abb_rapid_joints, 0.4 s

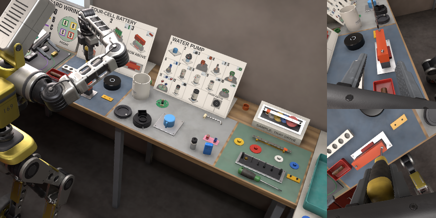R joints 111 22 -95 90 -71 93 86, 443 -55 248, 0 0 -100, -31 -95 0, 29. L joints 28 51 -21 104 -65 74 -85, 426 160 165, 5 -91 -42, -92 12 -37, 50. Torso joints 382. Base. Camera -790 -1109 1381, 67 33 -67, 53 -84 11
T_ROB_R: MoveAbsJ [111.0,21.8,-94.9,90.1,-70.6,92.9,86.2], vmax, fine, tool0;
T_ROB_R: g_MoveTo 28.9;
T_ROB_L: MoveAbsJ [27.8,51.4,-21.2,103.5,-65.0,73.9,-84.9], vmax, fine, tool0;
T_ROB_L: g_MoveTo 50.3;
Set_torso [382.0];
Set_base [0.0,0.0,0.0];

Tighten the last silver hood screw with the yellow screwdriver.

T_ROB_R: MoveAbsJ [107.3,17.3,-89.2,86.8,-73.8,96.8,36.2], vmax, fine, tool0;
T_ROB_R: g_MoveTo 0.3;
T_ROB_L: MoveAbsJ [27.7,51.4,-21.2,103.5,-65.0,73.9,-85.0], vmax, fine, tool0;
Set_base [-0.2,0.0,0.0];
